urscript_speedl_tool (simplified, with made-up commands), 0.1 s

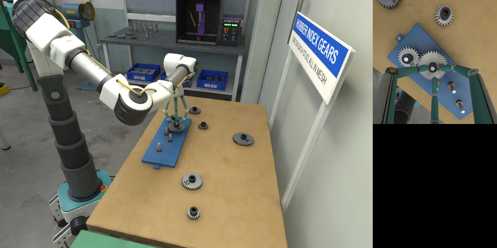R -33 612 947, 3 100 1, 6 1 -100, 31, tips 0 -24 199, 18 11 199, -17 10 199. Base. Camera 694, 1 56 83, 100 -3 0

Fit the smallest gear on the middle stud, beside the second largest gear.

speedl(in_tool([0.025, 0.195, -0.052, 0.16, 0.59, 0.12]), a=5)
rq_move(183)
set_thumb([0.000, 0.000, 0.000])
set_index([0.000, 0.000, 0.000])
set_middle([-0.009, 0.009, 0.000])
set_base([0.000, 0.000, 0.00])
